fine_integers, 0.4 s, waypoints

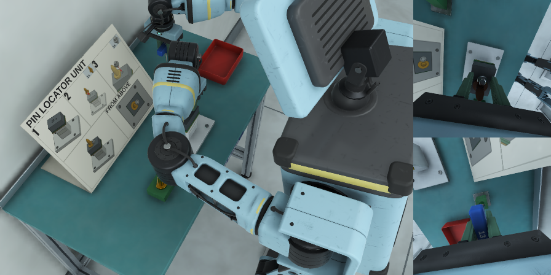R 615 -262 991, 0 0 -100, 100 -5 0, 20. L 463 -100 993, 0 0 -100, -100 5 0, 38. Base. Camera 87 589 2023, 22 -49 -84, -91 -41 0
61543,-26190,99065,22771,21637,-106,1963,46347,-9980,99350,-21595,22815,-33,3767,0,0,0

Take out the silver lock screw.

61528,-26170,99123,22770,21641,-103,16,46358,-9949,99342,-21598,22814,-32,0,3,0,0
